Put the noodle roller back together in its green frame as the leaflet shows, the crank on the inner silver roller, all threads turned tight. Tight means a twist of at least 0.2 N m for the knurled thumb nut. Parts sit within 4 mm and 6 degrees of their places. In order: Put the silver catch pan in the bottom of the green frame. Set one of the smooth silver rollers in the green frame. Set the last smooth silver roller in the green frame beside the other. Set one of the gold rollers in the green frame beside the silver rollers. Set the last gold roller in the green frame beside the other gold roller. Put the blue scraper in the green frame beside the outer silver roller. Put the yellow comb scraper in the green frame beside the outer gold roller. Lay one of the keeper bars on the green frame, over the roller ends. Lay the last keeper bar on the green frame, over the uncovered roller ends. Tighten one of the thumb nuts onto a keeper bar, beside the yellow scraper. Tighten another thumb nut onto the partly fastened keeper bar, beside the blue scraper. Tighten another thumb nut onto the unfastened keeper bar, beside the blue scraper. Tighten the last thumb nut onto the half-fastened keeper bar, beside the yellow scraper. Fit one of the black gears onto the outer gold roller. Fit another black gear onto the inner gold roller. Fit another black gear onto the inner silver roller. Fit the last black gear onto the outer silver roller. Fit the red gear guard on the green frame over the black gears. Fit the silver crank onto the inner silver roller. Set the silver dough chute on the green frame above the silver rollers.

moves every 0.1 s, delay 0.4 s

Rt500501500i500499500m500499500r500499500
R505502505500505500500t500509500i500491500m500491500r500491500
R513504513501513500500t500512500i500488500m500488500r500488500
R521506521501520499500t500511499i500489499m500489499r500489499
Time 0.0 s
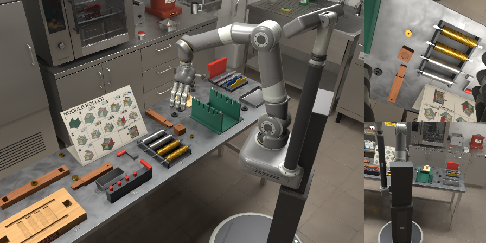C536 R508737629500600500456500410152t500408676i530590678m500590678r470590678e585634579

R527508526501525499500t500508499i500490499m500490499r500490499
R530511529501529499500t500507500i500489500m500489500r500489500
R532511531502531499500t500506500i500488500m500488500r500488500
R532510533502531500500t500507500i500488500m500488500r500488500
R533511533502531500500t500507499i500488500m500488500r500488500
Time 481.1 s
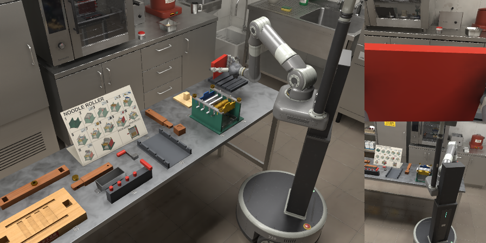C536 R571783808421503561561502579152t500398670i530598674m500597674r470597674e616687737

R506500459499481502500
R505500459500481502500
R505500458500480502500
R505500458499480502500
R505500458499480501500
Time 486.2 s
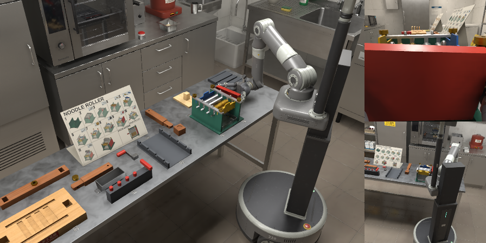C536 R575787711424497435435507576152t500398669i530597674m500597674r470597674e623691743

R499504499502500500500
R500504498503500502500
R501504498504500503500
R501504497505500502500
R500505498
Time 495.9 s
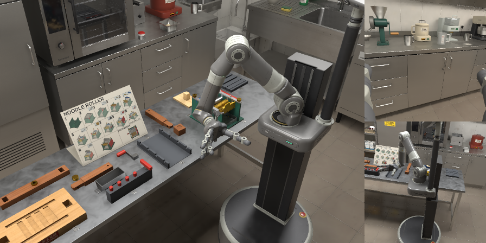C536 R553753546538500407407500462152t500407676i530625657m500590678r470624657e562660603

B553500500
B547500500
B539500500
R501500501 B532500500
B523500500
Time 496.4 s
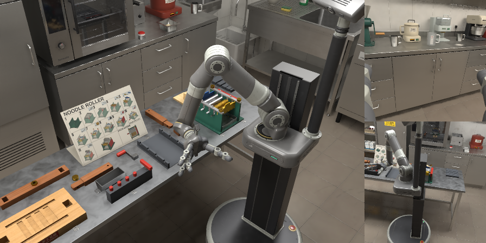C536 R529753520538500407407500462152t500407676i530625657m500590678r470624657e538660576

B514500500
hold
B500500494
B499500483
B500500471
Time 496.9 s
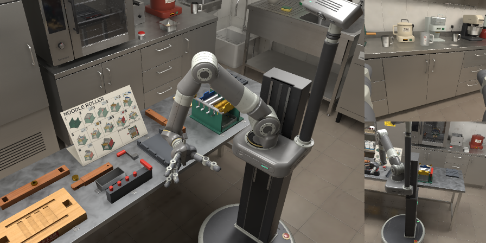C536 R517753507538500407407500462152t500407676i530625657m500590678r470624657e525660561

R499500501 B500500461
B500500451
B500500443
B500500436
B500500430
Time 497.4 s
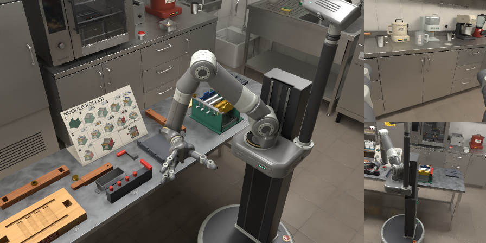C536 R513753512532500405405500468152t500407676i530625657m500590678r470624657e523660564

R500500501500501500500 B500500425
B500500422
B500500422
B500500424
B500500426
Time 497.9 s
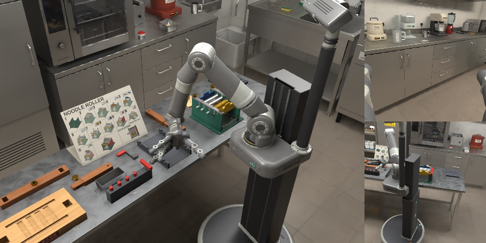C536 R500753536509500400400500491152t500407676i530625657m500590678r470624657e523660582

B500500430
B500500436
B500500443
R500500499 B500500451
B500500461
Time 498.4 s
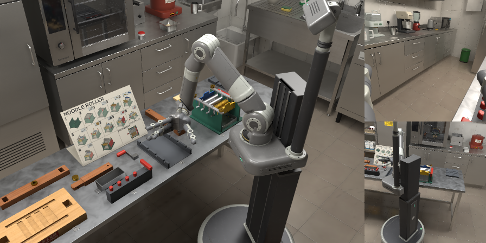C536 R494753567479500402402500521152t500407676i530625657m500590678r470624657e529660605

B500500472
B500500483
R499499498500499500500
hold
R500500499
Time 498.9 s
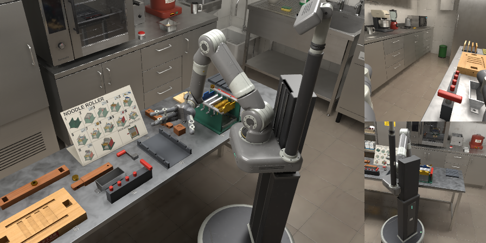C536 R494753589460500408408500540152t500407676i530625657m500590678r470624657e537660621

hold
hold
hold
R490508502507503496500t500505500m500494500
R480517504515505492500t500512500m500488500
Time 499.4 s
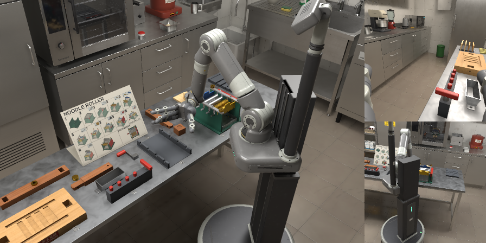C536 R494753590460500408408500540152t500407676i530625657m500590678r470624657e538660622

R471524504521507489500m500488500e495483465
R466528506524509487500t500509499m500489500e497481459
R465529508526511486500t500508499m500489500
R464529507527511486500t500507499m500489500
R464529506527511487500t500507500m500489500
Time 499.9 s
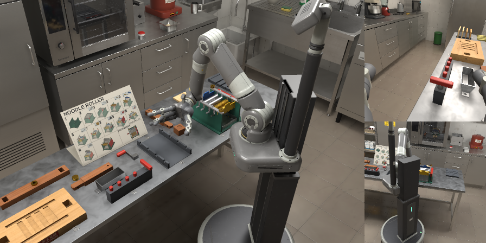C536 R488758591456517412410501544143t500415677i530625657m500581678r470624657e535658616

R464529507527511487500t500507500m500489500
R464529507527512487500t500508500m500488500
R463530506528512487500t500508500m500488500
R463531505528512487500t500509500m500488500
R463530505527512488500t500509500m500488496
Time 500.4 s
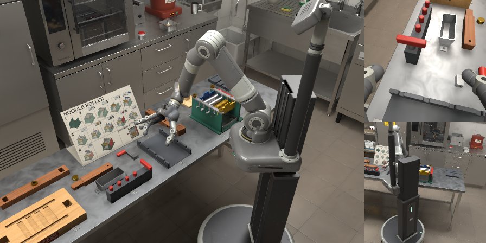C536 R467777595454567442421498561113t500427676i530625657m500563678r470624657e531650588

R465529505526511490500t500509500m500488491
R468526504524509491500t500509500m500487485e476538436
R474521503520508493500t500510500m500488486e480542440
R484512501512505497500t500510500m500490491e490528462
Rt500510496m500497496
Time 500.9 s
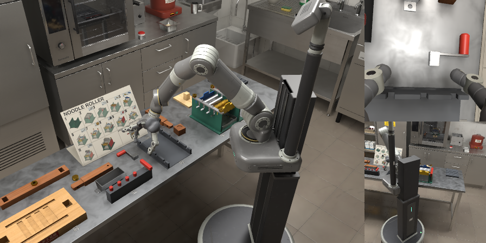C536 R450793599465592485431485571085t500438676i530625657m500546676r470624657e524655566

R500500501502500500500t500511490m500498499
Rt500512485m500498499
Rt500511485
Rt500511490m500498500
Rt500506498m500497499
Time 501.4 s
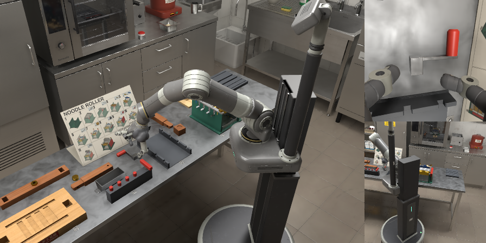C536 R441800601472596509437475573056t500452675i530625657m500531660r470624657e516670544

R501500501t500501504i500497503m500490496r500496504
R501500501t500497501i500499500m500499500r500501500
Rt500499498m500502501
Rt500501497i500502498
hold
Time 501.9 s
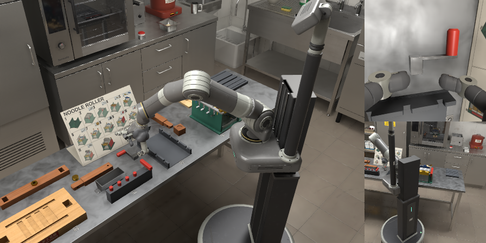C536 R441801601473596510436474573037t500467659i530625657m500528660r470624657e516671543

Rt500503499
R500505500
R500515500t500502500
R500522500
R500523499
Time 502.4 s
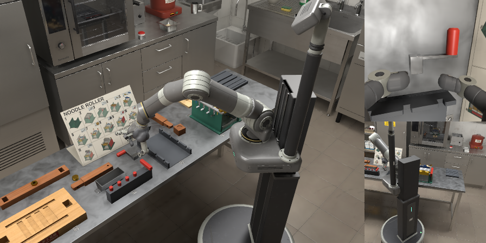C536 R441801601473596510436474573037t500467658i530625656m500528660r470624658e516671544

R501520499
R501514499
R500508500
hold
Rt500504500m500496500
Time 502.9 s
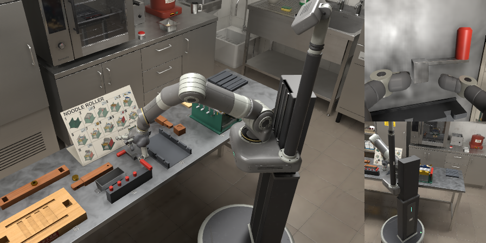C536 R441810601473596510436474573036t500469658i530625657m500528660r470624658e513675545

Rt500512500m500488500
hold
Rt500510500m500495500
Rt500496500
Rt500498498i500498502m500495497r500499500
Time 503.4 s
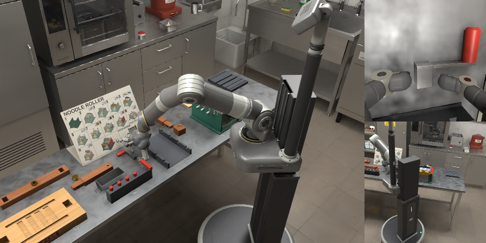C536 R441813601473596510436475573033t500470658i530625657m500526660r470624658e511676546

R500501500t500499497i500493506m500490495r500496504
Rt500503497i500493506m500490495r500492507
Ri500492506m500492497r500492507
Rt500506498i500492506m500492497r500491507
Ri500492506r500493505
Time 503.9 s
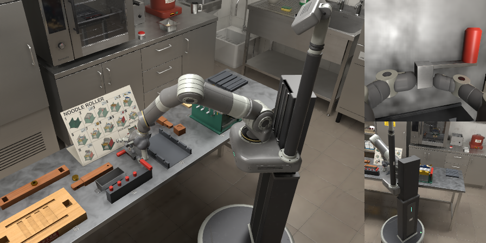C536 R441813601473596510436474573021t500475658i530624657m500519659r470622659e511677547

Rt500507498i500492505m500491497r500495503
Ri500492505
Ri500492505r500496502
Ri500492505r500494503
Ri500492505r500493504
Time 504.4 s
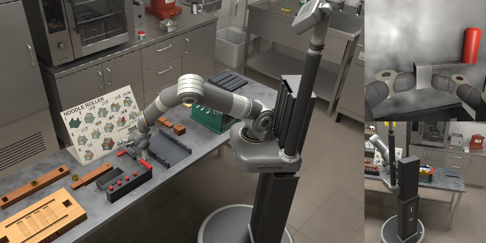C536 R441813601473596510436474573019t500475657i530612667m500518659r470610669e511677546

Ri500494503r500493504
Rr500494503
hold
Ri500498501
Ri500497501r500497501
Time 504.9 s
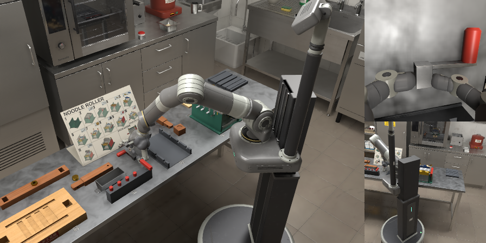C536 R441813601473596510436474573019t500475658i530600674m500518660r470602673e511676546

R499500500
hold
R499501499
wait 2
R504500497500499500500
R509500493500497500500
R513500491500496501500
R515500490500496501500
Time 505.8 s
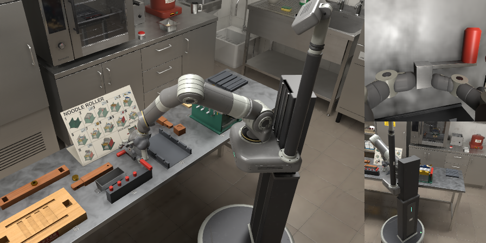C536 R441813600473596510436474573019t500476658i530594676m500518660r470595676e511677546

R516500489500495500500
R517500487500495500500
R517500488500495500500e508490500
R516500489500495500500e507491500
R514500489500496500500e507491503
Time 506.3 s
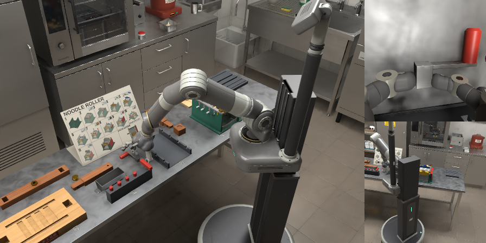C536 R448813596472596508431474568019t500476658i530594676m500518660r470595676e514671549

R514501490500496500500
R512501492500496500500
R509501494500497500500
hold
R501501499
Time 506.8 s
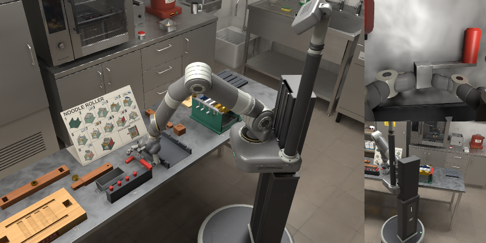C536 R455813590471595505426474562019t500476658i530594676m500518660r470595676e518666550

hold
hold
R500500500
hold
hold
hold
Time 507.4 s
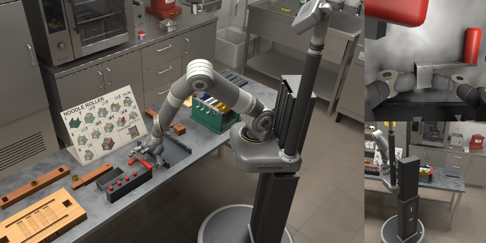C536 R459813588471596504424474560019t500476658i530594676m500518660r470595676e520664551

R500500500
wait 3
Rt500504498m500493497
Rt500501499m500498499
Rt500499500m500501500
Rt500497500m500502500
Rt500496500m500503500
Rt500495500i500502499m500505500r500502499
Rt500495500i500515492m500509500r500515492
Ri500520489m500507500r500520489
Rt500497501i500520488r500520488
